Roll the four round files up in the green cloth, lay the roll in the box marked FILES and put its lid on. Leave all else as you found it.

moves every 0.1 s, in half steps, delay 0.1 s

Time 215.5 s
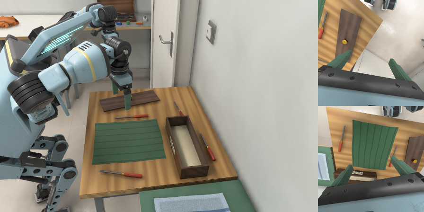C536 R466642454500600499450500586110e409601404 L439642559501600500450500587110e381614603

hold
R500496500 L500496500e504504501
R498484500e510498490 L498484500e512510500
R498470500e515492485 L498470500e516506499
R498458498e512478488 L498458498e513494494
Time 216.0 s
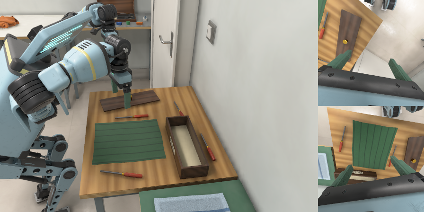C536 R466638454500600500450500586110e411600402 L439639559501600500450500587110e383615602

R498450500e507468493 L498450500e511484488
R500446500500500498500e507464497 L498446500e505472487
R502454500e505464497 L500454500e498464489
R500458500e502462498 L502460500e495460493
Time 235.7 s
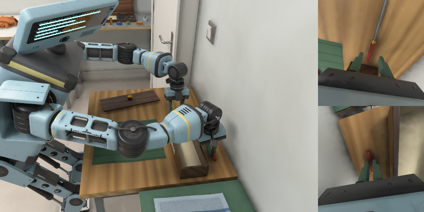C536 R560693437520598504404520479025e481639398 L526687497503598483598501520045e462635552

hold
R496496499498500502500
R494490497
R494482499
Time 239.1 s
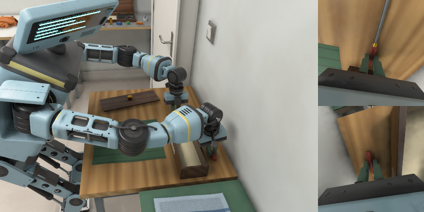C536 R560695437519598503404519478013e481639400 L525692497502598483598501519014e461637552

L483408495e502452513
L467416469e501454506
L450440443500502500500
L440474423
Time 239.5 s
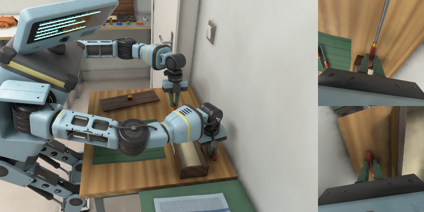C536 R560695437519598503404519478013e481639400 L521674495503598483598500519014e462629555

L437500414
L436516410500502500500
L436520410e508508457
L436522410500502500500e508504451
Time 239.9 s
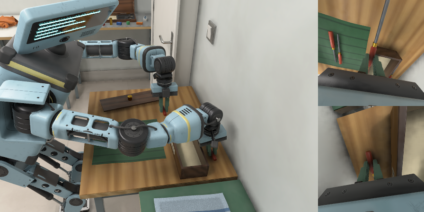C536 R560695437519598503404519478013e482639400 L506673475503598483598500517014e463629547

L438520410
L440524413500502500500
L445532418
L458548433498502500500
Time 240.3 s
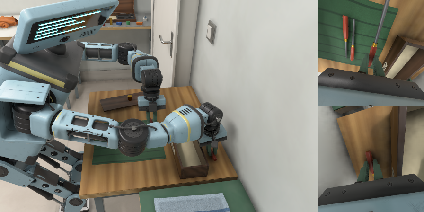C536 R560695437519598503404519478013e481639400 L493678456503599483599500516014e464631535

L473564450
L486564469
L495552485500500500510e497522483
L501530494500500500508
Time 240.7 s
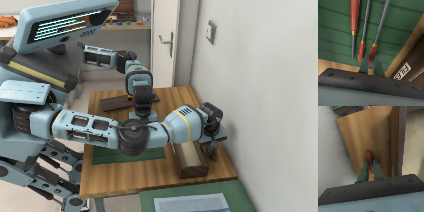C536 R560695437519598503404519478013e481639400 L488690446503598483599500516014e463638529

L502510498
hold
hold
hold
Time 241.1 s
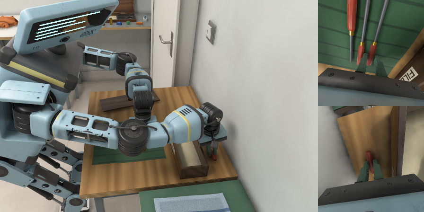C536 R560695437519598503404519478013e481639400 L488693446503598483599500516022e463638529

hold
R500480500 L500480510
R500456500 L497462524502500500500
R493424503 L498456555504500501500
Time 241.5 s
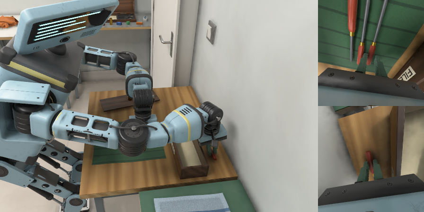C536 R561691437519598503404519478013e482638400 L488689448503598483599500516022e463636531

R479410504500502502500 L496462585506500501503
R456410508499502504500e497462463 L496468605508500502500e497474589
R430430513498502508500e489474451 L493474611510500502500
R409460515498502510500e486494446 L493476611510500502500
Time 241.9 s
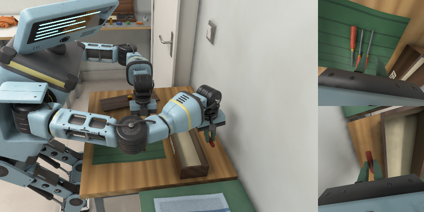C536 R554675438518598502404518479013e482632395 L487682466502599487599500516025e463633544

R399484517500502510500e484508446 L493478609509500504500
R393502518498504510500e483514450 L495478611509500504500
R391510517498504512500 L495476611508502502503
R393514518498502512500 L495476609508502502500
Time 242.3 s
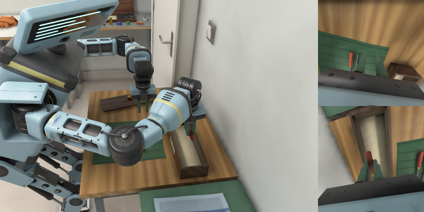C536 R530672442511599501402511482013e478633382 L485677492501600494599500515028e457628567

R392514520500502510500 L496478605510500502500
R394516520500504510500e489498473 L496482583508500502500
R397522517498504512500e492492480 L496488560506500501500
R412536513498502510500e492508486 L498494532
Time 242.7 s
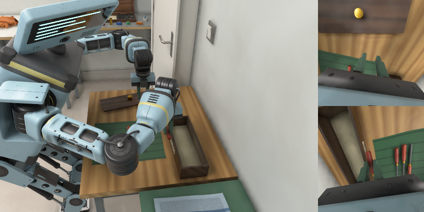C536 R507674445505600499401504484013e475634376 L484673510500600499599500515028e451626580

R428556512498502508500
R451568509499502506500
R473572505
R489566502 L500500500
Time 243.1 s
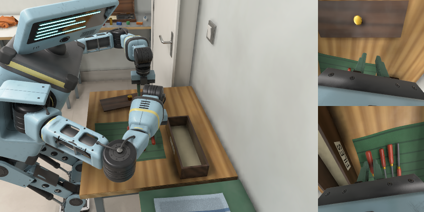C536 R496688447500600498401500485013e474641375 L484673512500600500599500515028e450626581

R498554502502500500510
R500530500500500500507
R500510500500500500500
hold
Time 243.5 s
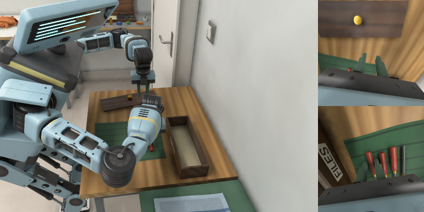C536 R496695447500600498401500485020e473644375 L484673512500600500599500515028e450626581

hold
hold
hold
R500480500
R500460500
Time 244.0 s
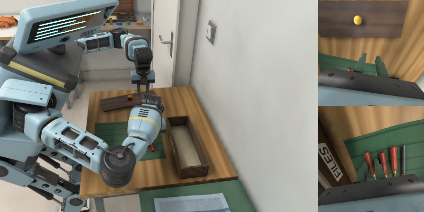C536 R496695447500600499401500485020e473644374 L484673512500600500599500515028e450626581

R500452500
R498456500
R500474500
hold
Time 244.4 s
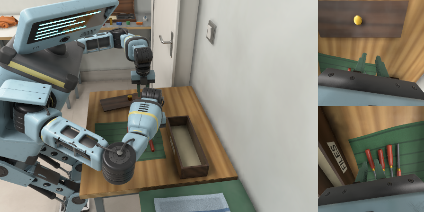C536 R496685447500600499401500485020e474640375 L484673512500600500599500515028e450626581

R500500500
R500500500
B499500499
B492499489
B481499472
